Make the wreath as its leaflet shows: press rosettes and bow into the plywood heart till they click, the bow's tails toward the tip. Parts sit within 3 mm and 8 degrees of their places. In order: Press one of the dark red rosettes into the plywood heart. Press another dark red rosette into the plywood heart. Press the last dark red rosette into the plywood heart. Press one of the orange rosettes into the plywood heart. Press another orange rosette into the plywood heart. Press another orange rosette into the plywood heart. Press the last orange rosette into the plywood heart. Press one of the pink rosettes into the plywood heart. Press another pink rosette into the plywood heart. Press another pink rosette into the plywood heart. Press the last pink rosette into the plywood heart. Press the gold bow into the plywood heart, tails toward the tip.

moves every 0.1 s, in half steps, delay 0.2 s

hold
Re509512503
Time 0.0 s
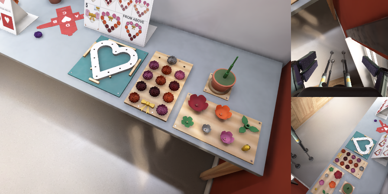C561 R564639211500600500564500423120e563604124

Re526532509
Re535542515
Re526534514
hold
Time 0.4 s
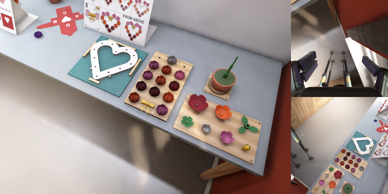C561 R564639211500600500564500423120e567609126

hold
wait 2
B501502501
B503506503
B505510506
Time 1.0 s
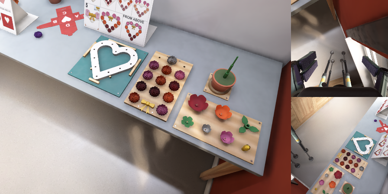C561 R563639211500600500564500423120e568611127

B507514508
B508518509
B510522511
B511525513
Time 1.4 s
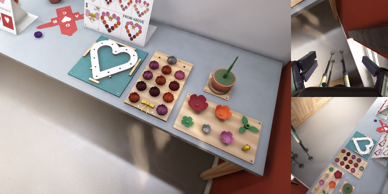C561 R561639218500600500565500424120e567611136

B513528515
B514531517
B515534518
B516536520
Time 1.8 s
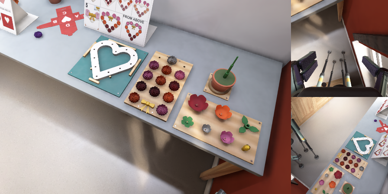C561 R554639234500600500568500427120e563611153

B518538521
B519540522
B519542522
B519543523
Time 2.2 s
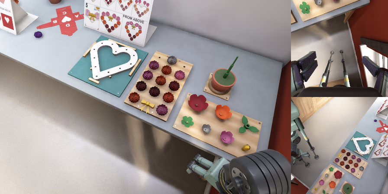C561 R543639257500600500572500431120e557611178

B520545524
B520544524
B520544524
B521545524
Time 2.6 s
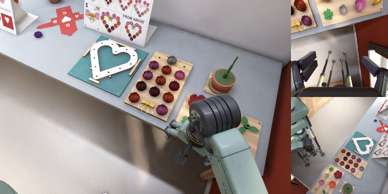C561 R528639283500600500577500436120e548611205

B521545524
B520544524
B519542523
B518541522
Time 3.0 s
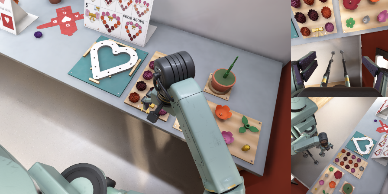C561 R511640309500600500582500442120e536611232

B517539521
B516536519
B515533517
B515531517
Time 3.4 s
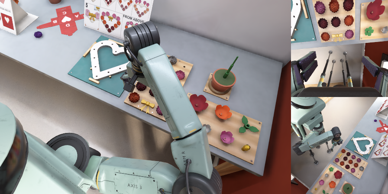C561 R496639329500600500585500447120e527611250

B514529516
B512525514
B510521511
B508518510
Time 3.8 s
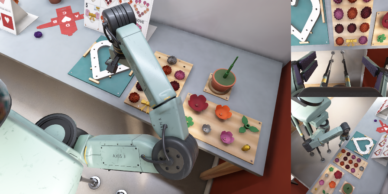C561 R480640347500600500588500452120e515611272

B506514508
B505510506
B503506503
hold
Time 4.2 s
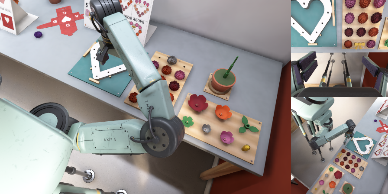C561 R472639355500600500589500454120e510611280

hold
hold
hold
hold
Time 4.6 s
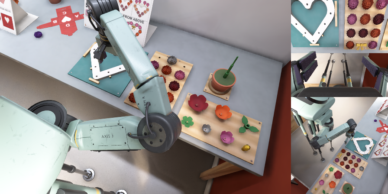C561 R471639356500600500589500455120e509611281

R516512499500512500460
R535526498500524500460
R554540497500532500460
R564548495500536500460
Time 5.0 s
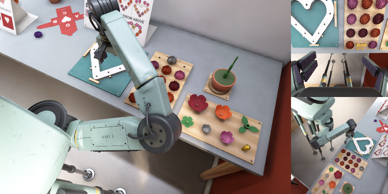C561 R474641356500600500586500449119e510612278

R574556495500540500460
R579558495500542500461e499522460
R579560495502544499500
R576558494502544499500
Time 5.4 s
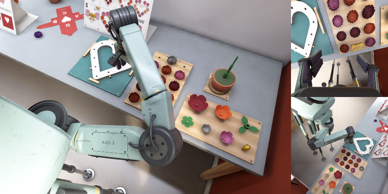C561 R488652355499600500569500427088e510618270

R572558495501540497500
R565560497499536498500
R545552498500528500500
R526540499502520499500
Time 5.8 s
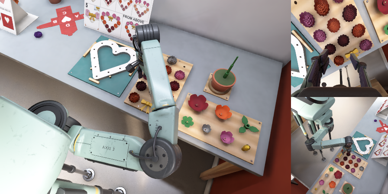C561 R503664354499600500546500411063e510622266

R511520498
R503506501501504497500
hold
R498500501500500500500
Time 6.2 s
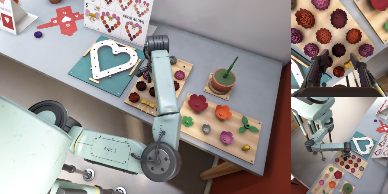C561 R509672353500600500531500405063e511625264

R500506500
R501532502
R501556504
R499554503
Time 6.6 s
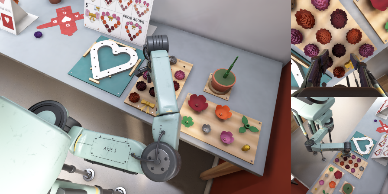C561 R509674353500600500531500405063e511627264

R498538501500500500481
R500518500
R500508500
R500502500
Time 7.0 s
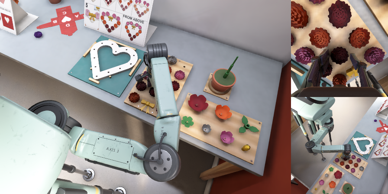C561 R509684354500600500531500405060e512631264

hold
hold
R500500500500500500492
hold
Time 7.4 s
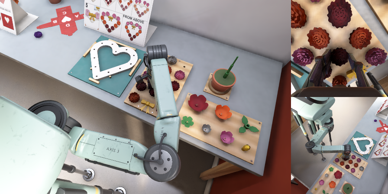C561 R509684354500600500531500405049e512631264

R500500500500500500504
hold
hold
R500478500
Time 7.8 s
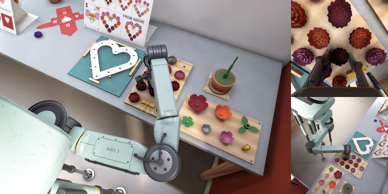C561 R509684354500600500531500405049e512631264

R498454501
R482434505
R460430513
R431452523
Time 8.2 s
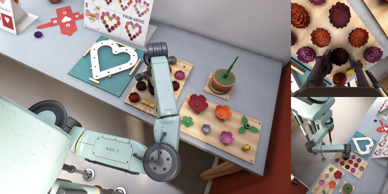C561 R509677354500600500531500405049e511627265

R407478530
R394494533e502470549
R394500533e501470555
R396502532
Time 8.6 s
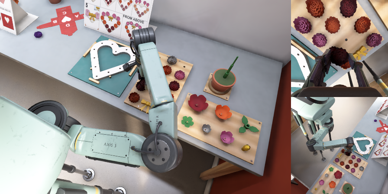C561 R492669359501600500531500405049e511619274

R396500532
R394500533
R397500534e501504591
R397502534e499510598
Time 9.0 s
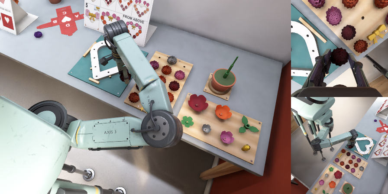C561 R470669367501600499531499405049e511613289

R394504533e488498600
R402512530e485510602
R410522528e483520596
R441536521
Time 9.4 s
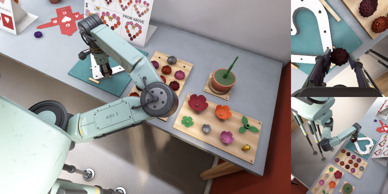C561 R450669373500600500531499405049e510613306

R471538510
R492524503
hold
hold
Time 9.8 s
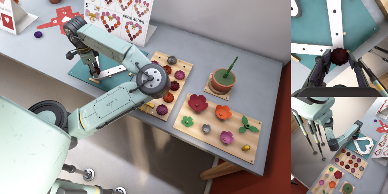C561 R436676377500600499531499405049e507617321

hold
R500508500
R498514501
R498518501
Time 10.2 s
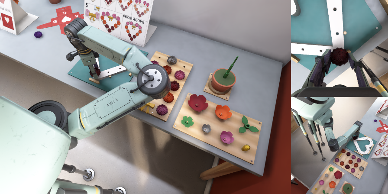C561 R436677377500600500531500405050e507617321

R500520500
R500520500
R500520500
R500518500
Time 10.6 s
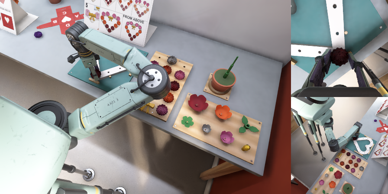C561 R436681378500600500531500405050e507619322

R500524500
R500524500
R500520500500500500490
hold
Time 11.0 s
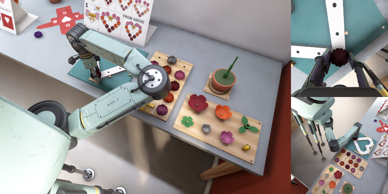C561 R436683378500600500531500405050e507620322

hold
R499514498498500501500
hold
R499514498498500501504
hold
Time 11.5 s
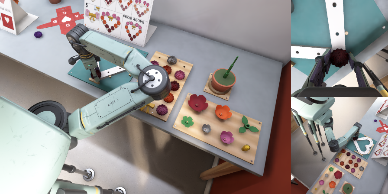C561 R436683378500600501531501405049e507620322

hold
R499508498
R499500498
R499496498
R500494500
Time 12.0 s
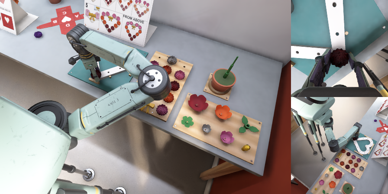C561 R436683378500600500531500405049e507620322

hold
hold
hold
R500502500
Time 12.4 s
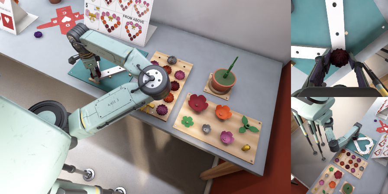C561 R436682378500600500531500405049e507620322

R500506500500500500511
hold
hold
hold
R500496500
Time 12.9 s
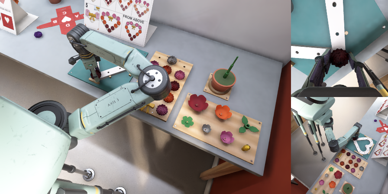C561 R436683378500600500531500405053e507620322

R500476500
R504454499500498500500
R529442493502494499500
R556442483500488500503
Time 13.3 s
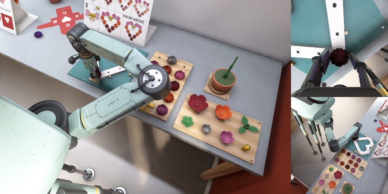C561 R436679378500600500531500405060e507618321

R584464477500480500500
R603486473500472500500
R606498471499468498500
R609500472499464498500e515522412
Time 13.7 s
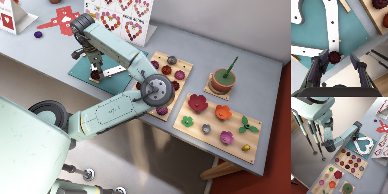C561 R450670374499600501542501409063e512621305

R611502471499462498500e506504409
R608502470499464498500e499496413
R606506471499466498500e495496421
R597512475499470498500e497510439
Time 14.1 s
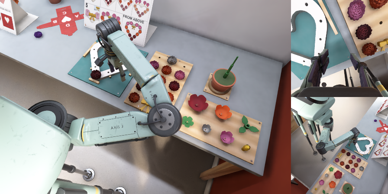C561 R474669367499600500565501424063e514625286

R572522482499478498500
R545528488499484498500
R520520494
R504508499501496497500
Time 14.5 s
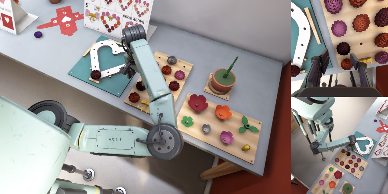C561 R492673362499600500578501438063e514629276

hold
R500500500500500500500
R500504500
R500522500
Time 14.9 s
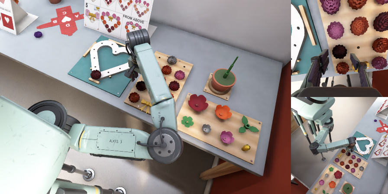C561 R493675362500600500580500440063e514629276

R499540498
R499542498
R500534500500500500480
R500520500
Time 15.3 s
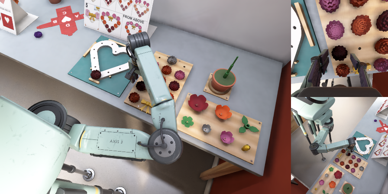C561 R493680362500600500580500440063e515633275

R500508500
hold
hold
hold
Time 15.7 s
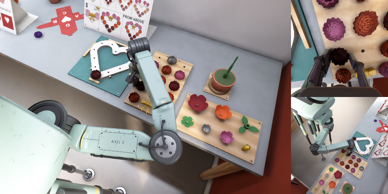C561 R493684362500600500580500440050e515634275

R500500500500500500493
hold
hold
R500480500
R498458501
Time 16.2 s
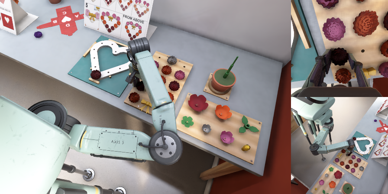C561 R493684362500600500580500440049e515634275

R489438505
R473432514e492446520
R446448527e493444539
R422474538e496458558
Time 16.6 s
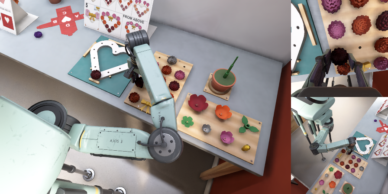C561 R491672363500600500580500440049e514626277

R412492545
R409498545
R411500544
R411500544
